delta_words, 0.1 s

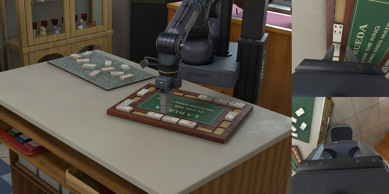R 65 397 2301, 0 100 0, 35 0 93, 110. L 88 652 1504, 0 100 0, 45 0 89, 37. Base. Camera 713, 1 38 92, 100 -3 0

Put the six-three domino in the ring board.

R right 0 tipaway 0 L left 24 up 3 away 43 ccw 3 B500500500
